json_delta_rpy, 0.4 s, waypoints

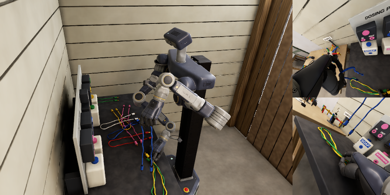R 260 287 -11, 25 18 -95, 77 56 31, 0, tips 33 78 94, 29 110 121, 6 41 64, -10 38 59, -22 37 54. L 351 428 395, -7 -5 -100, -80 -59 9, 0, tips 19 -38 107, 22 -55 108, 6 -45 63, -10 -43 56, -22 -42 51. Base. Camera 567 1184 1014, -22 -83 -51, -97 24 2

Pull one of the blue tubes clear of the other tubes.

{"right": {"position": {"x": 4.5, "y": 6.0, "z": 22.5}, "rotation": {"roll": -0.2, "pitch": 0.2, "yaw": 1.1}, "thumb": {"thumb_x": -0.1, "thumb_y": 0.3, "thumb_z": 0.5}, "index": {"index_x": 0.1, "index_y": -1.1, "index_z": 0.7}, "middle": {"middle_x": 0.0, "middle_y": 0.0, "middle_z": -0.1}, "ring": {"ring_x": 0.0, "ring_y": 0.1, "ring_z": 0.0}, "little": {"little_x": 0.1, "little_y": 0.0, "little_z": -0.1}}, "left": {"position": {"x": 0.0, "y": 0.0, "z": 0.2}, "thumb": {"thumb_x": 0.1, "thumb_y": -9.4, "thumb_z": -5.2}, "index": {"index_x": -0.4, "index_y": 9.0, "index_z": -5.2}, "middle": {"middle_x": 0.0, "middle_y": 0.0, "middle_z": -0.1}, "ring": {"ring_x": -0.1, "ring_y": -0.1, "ring_z": -0.2}, "little": {"little_x": 0.4, "little_y": -0.1, "little_z": 0.0}}}
